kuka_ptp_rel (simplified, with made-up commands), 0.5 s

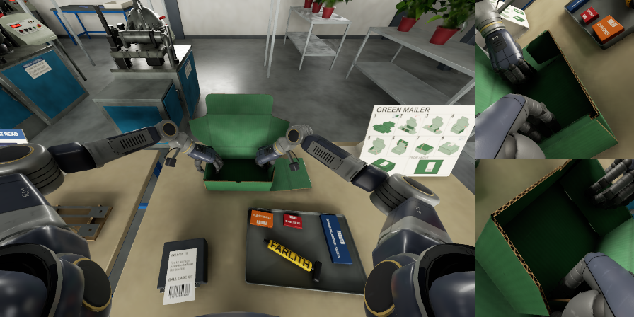R joints 39 67 -86 74 86 -63 -64, 546 -125 798, 21 -14 -97, 0 99 -15, 0, tips 15 36 125, 20 48 125, 4 48 123, -12 50 120, -27 48 108. L joints 42 85 -106 77 126 -54 -68, 499 121 833, 0 -3 -100, -5 100 -3, 43, tips 15 -19 124, 21 -75 125, 4 -79 125, -12 -78 122, -27 -75 110. Torso joints 522. Base. Head 0 50. Camera 107 1 1379, 64 0 -77, 0 -100 0

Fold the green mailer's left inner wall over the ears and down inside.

R: PTP_REL {A1 0.10, A2 0.66, A3 -0.39, A4 0.36, A5 0.56, A6 0.13, A7 0.35}
R: GRIP(0.4)
L: PTP_REL {A1 -1.68, A2 3.17, A3 -2.41, A4 0.90, A5 -0.67, A6 1.05, A7 2.83}
L: GRIP(29.7)
L: SET_thumb({thumb_x 0.2, thumb_y -4.2, thumb_z -1.1})
L: SET_index({index_x -0.8, index_y 3.6, index_z -0.9})
L: SET_middle({middle_x 0.0, middle_y 5.1, middle_z -0.2})
L: SET_ring({ring_x 0.0, ring_y 1.0, ring_z 0.0})
L: SET_little({little_x 0.3, little_y 5.0, little_z 0.0})
SET_torso({t1 -2.8})
